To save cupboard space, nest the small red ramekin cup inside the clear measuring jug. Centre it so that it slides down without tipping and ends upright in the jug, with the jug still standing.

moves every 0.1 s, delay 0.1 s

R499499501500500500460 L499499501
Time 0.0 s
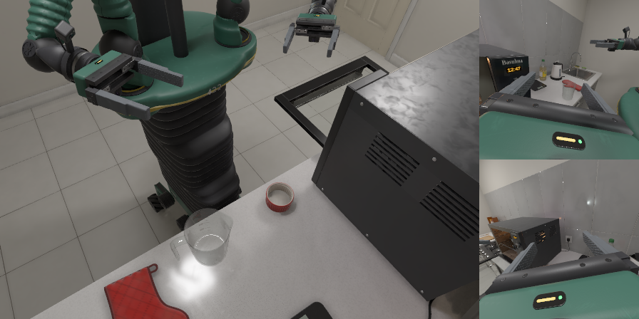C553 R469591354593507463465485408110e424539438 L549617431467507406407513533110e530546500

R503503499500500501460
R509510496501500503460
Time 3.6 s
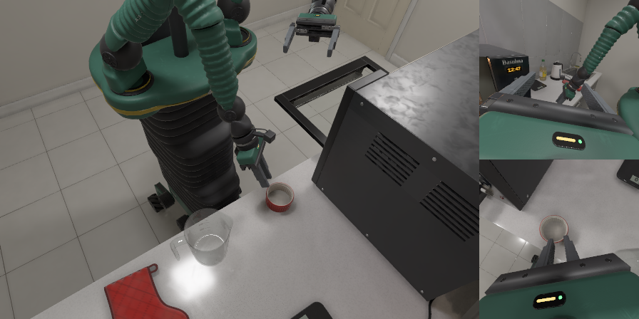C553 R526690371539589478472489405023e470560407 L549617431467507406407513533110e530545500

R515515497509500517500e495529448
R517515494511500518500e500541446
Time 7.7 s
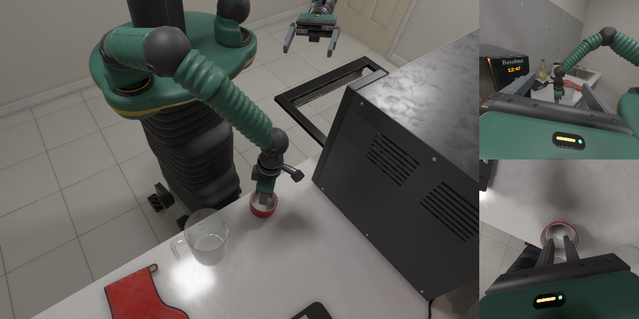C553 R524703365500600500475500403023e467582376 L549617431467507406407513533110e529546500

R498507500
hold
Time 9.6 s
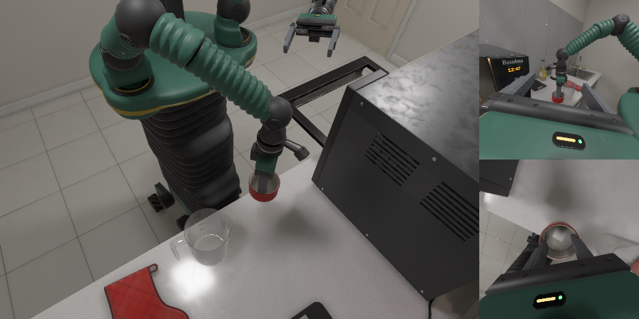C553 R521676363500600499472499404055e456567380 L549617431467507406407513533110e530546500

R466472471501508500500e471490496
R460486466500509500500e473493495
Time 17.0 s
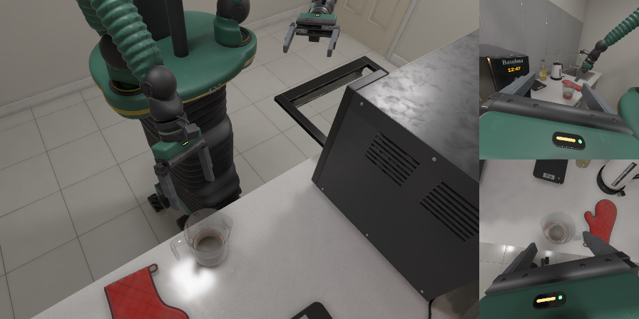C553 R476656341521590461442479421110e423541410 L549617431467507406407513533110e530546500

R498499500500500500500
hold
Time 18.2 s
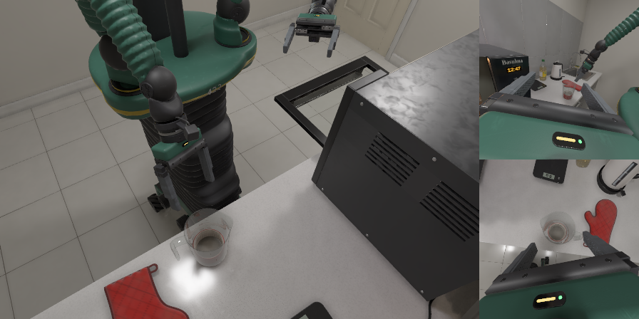C553 R476656341521590461442479421110e423541409 L549617431467507406407513533110e530546500

hold
hold
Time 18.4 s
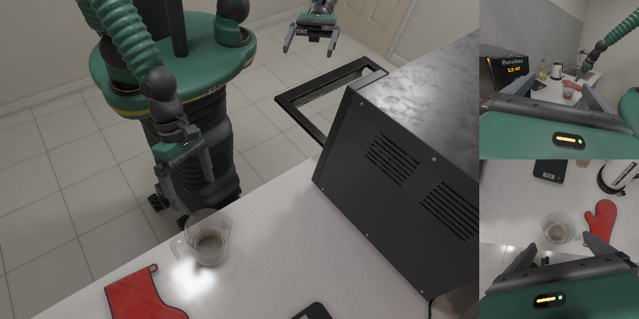C553 R476656341521590461442479421110e423541409 L549617431467507406407513533110e530546500

hold
hold
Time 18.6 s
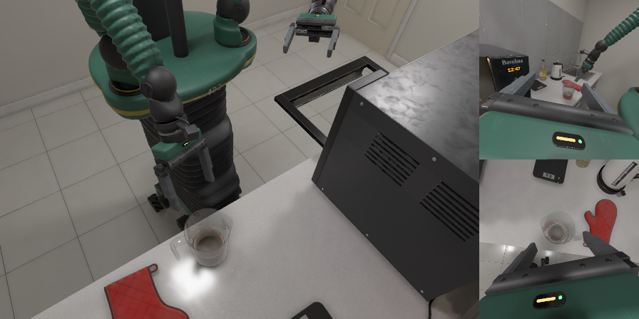C553 R476656341521590461442479421110e423541409 L549617431467507406407513533110e530546500

done
